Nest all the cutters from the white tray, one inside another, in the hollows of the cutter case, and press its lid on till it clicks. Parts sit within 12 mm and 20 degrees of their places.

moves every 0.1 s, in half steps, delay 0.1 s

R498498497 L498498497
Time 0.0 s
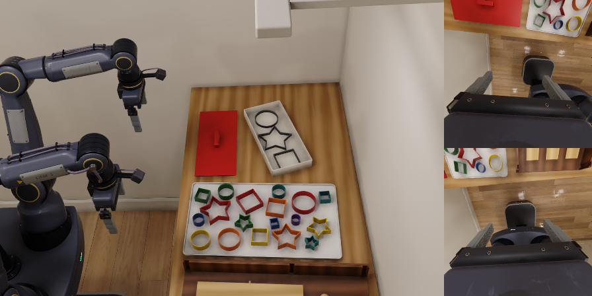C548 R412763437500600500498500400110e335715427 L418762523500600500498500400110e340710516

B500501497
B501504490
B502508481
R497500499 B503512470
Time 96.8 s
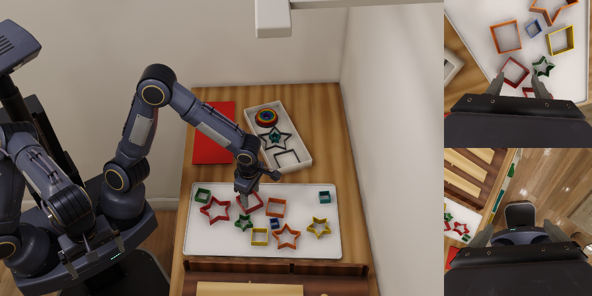C548 R405763401500600500416500447110e355715460 L496823483500600501443501418059e440713501

L479518444498524501500
L486522468500514500500
L494514487
L496506498
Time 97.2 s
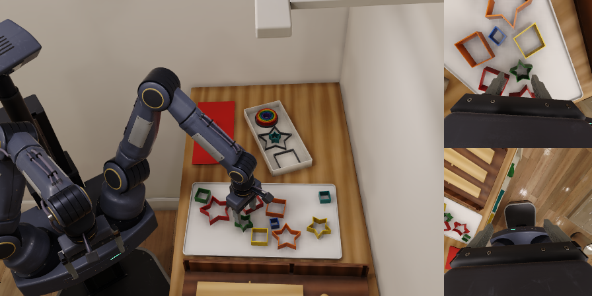C548 R405763401500600500416500447110e355715460 L493827473500600501431500427059e442714498

hold
hold
L496512501
L494526499
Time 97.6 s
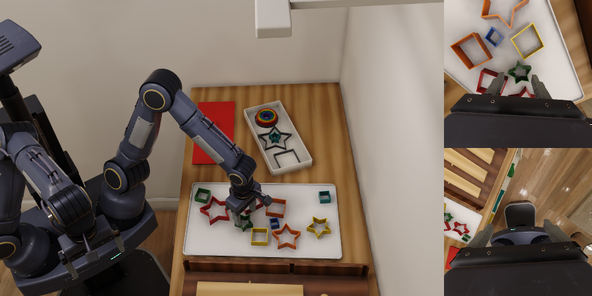C548 R405763401500600500416500447110e355715460 L493828473500600500431500427059e443714498

L496532501
L498524501499502498500
L498512501
hold
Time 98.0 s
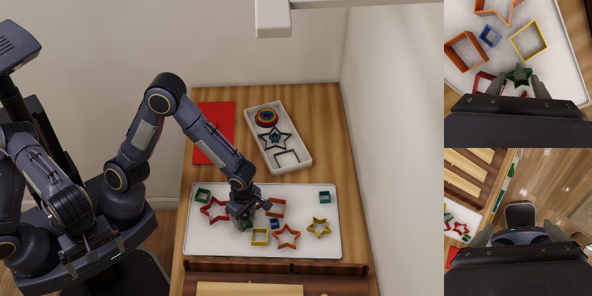C548 R406763401500600500416500447110e355715460 L493833473500600500431500427059e446716496

hold
L497498499500500500489
hold
hold
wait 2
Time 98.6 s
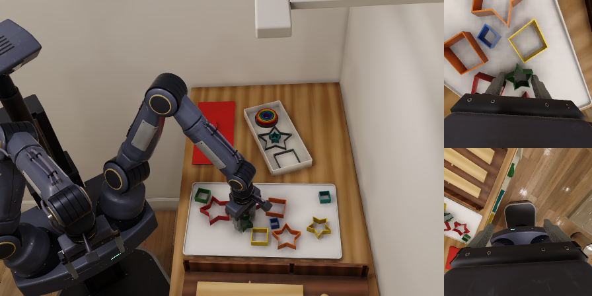C548 R405763401500600500416500447110e355715460 L492834473500600500431500428055e446716496

L498498501500500500494
hold
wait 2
L497470499
L499442506500498500500
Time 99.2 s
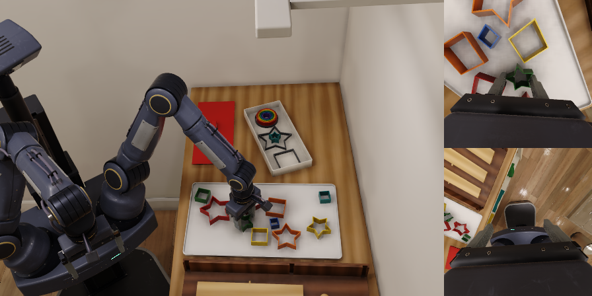C548 R406763401500600500416500447110e355715460 L493832473500600500431500428051e445715496

L507430532500492500500
L518442563500484500500
L527464590500478500500
L533484606500474500500
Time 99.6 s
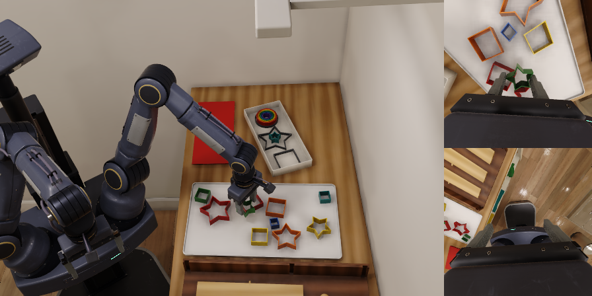C548 R405763401500600500416500447110e355715460 L495821481500600500436500423051e439713502

L533496613500474500500
L534498617500474500500
L533500613502474499500
L534498615502474499500
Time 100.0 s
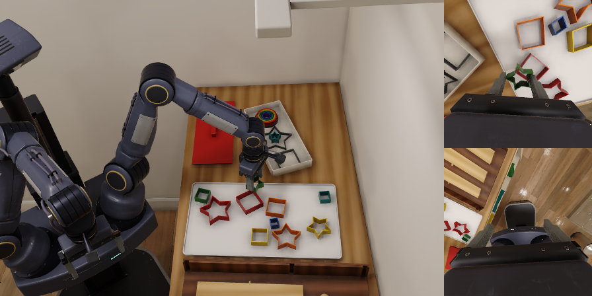C548 R405763401500600500416500447110e355715460 L504821507500600500454500411051e442714504

L534498615500474500500
L534498615500474500500
L535500612502474499500
L533498613502474499500
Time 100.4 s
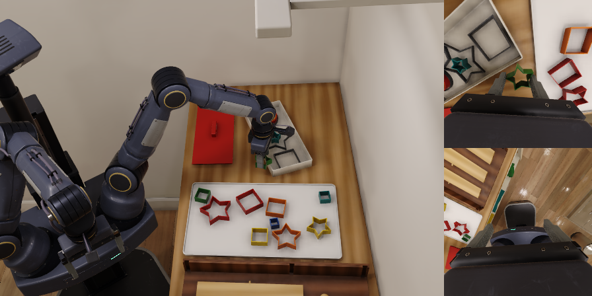C548 R405763401500600500416500447110e355715460 L511821527499600499469499405051e448718504

L533498613502474499500
L533498613500474500500
L532502608500474500500
L529508596501478497500
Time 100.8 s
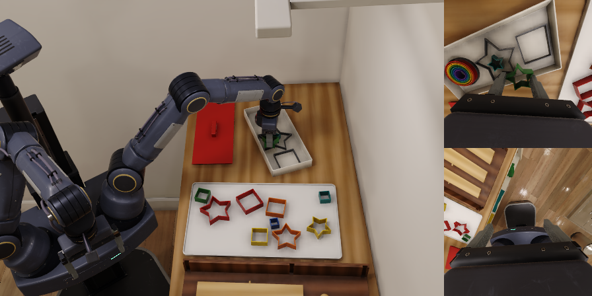C548 R405763401500600500416500447110e355715460 L519821553499600499489499401051e462730511

L520516569501484497500
L510518539502492499500
L504512517
L501504504
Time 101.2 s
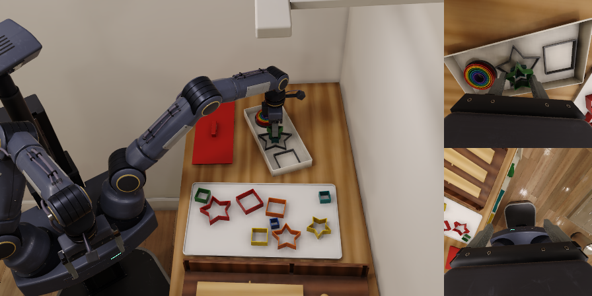C548 R405763401500600500416500447110e355715460 L522824563500600500497500400051e467736515

hold
hold
L496504501500498500500
L493512500
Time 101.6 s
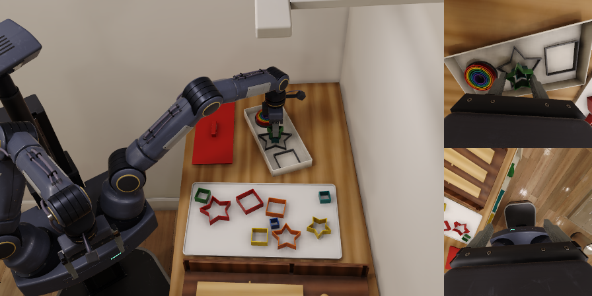C548 R405763401500600500416500447110e355715460 L523825563500600500497500400051e467737515

L493518500
L497518499
L500518500
L499518498
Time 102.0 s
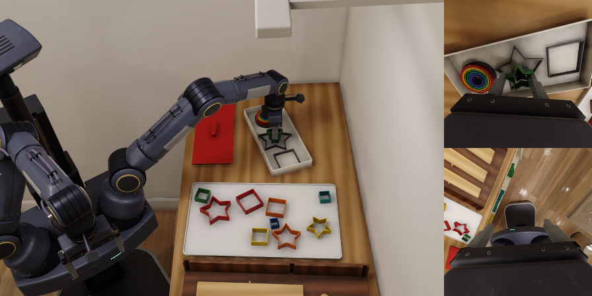C548 R405763401500600500416500447110e355715460 L522828563500600500498500400051e468738515

L497520499
L497522499
L497516502
hold
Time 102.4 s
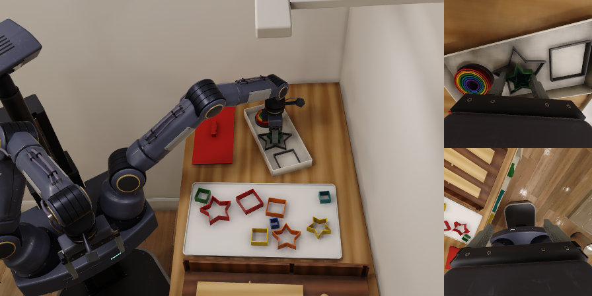C548 R405763401500600500416500447110e355715460 L522833563500600500498500400051e469740516

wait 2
L497498499499500498510
L497498499499500498508
L497498499500500500500
hold
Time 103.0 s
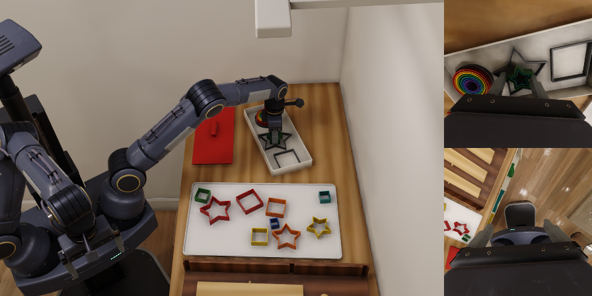C548 R405763401500600500416500447110e355715460 L522833563500600500498500400051e469740516

hold
hold
hold
hold
L498478501
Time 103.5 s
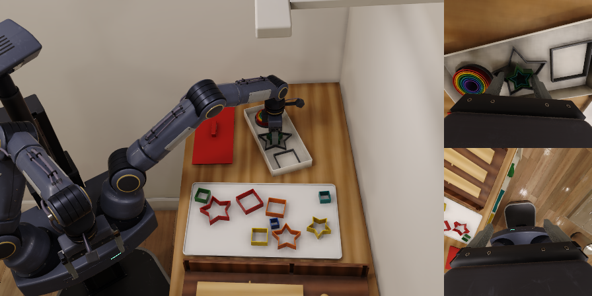C548 R405763401500600500416500447110e355715460 L522833563500600500498500400059e469740516

L499458496500500500515
L506446469500502500500
L515450437500504500500
L523468409500504500500e493476454
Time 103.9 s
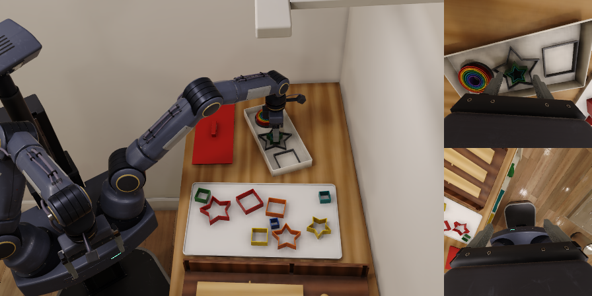C548 R405763402500600500416500447110e355715460 L523826559500600500497500400072e467737514

L527486397500504500500
L530496391500506500500
L528498392500506500500
L529498386499506498500
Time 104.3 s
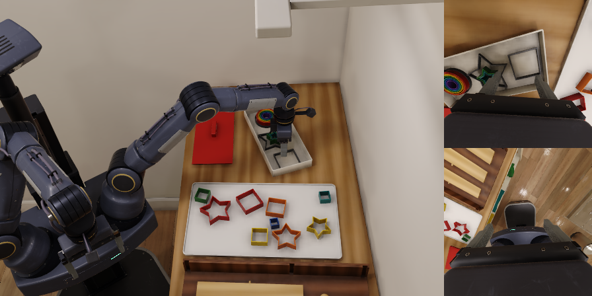C548 R405763401500600500416500447110e355715460 L529823538500600500493500400074e466732505

L530498388499506498500
L529498389498506501500
L529498389498506501500
L528498392500506500500
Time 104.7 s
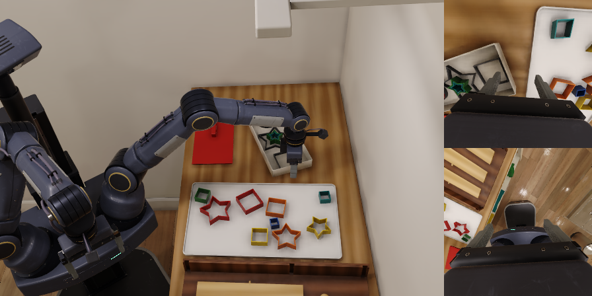C548 R405763401500600500416500447110e355715460 L535823515500600500489500401074e466732497

L529498389499506498500
L530498391499506498500
L530498391500506500500
L529498389500506500500
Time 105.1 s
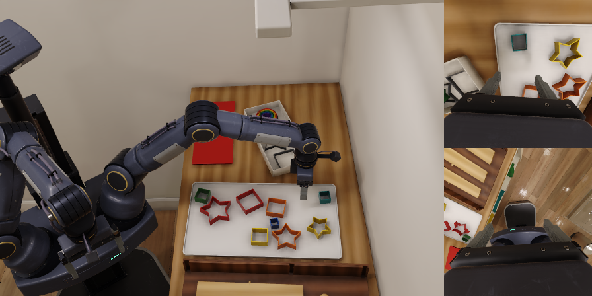C548 R405763401500600500416500447110e355715460 L542823492500600500485500401074e468734488

L529498389
L525502398499504498500
L524510407499506498500
L515518439
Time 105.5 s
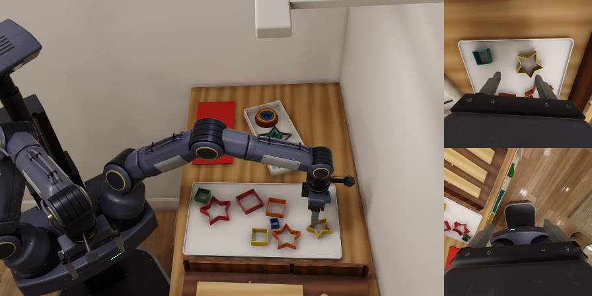C548 R405763401500600500416500447110e355715460 L547823470500600500482500402074e472741478

L506522467
L501514487
L499504496
hold
